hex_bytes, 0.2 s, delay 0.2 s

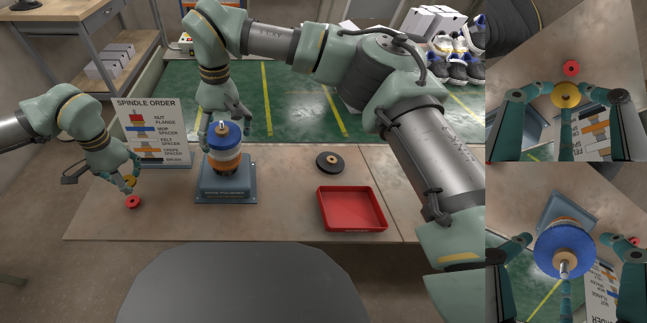R -55 370 407, 0 100 0, -100 0 -1, 114, tips 0 -65 146, 56 33 146, -56 33 146. L -319 481 329, 1 100 0, -100 1 0, 42, tips 0 29 146, 26 -15 146, -24 -14 146. Base. Head 0 50. Camera 1384, 0 77 64, 100 0 0

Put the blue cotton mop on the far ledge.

80080080080080080032480080080080080080080080080080281792A800800800CF3800800800800800800800800800800800800800800
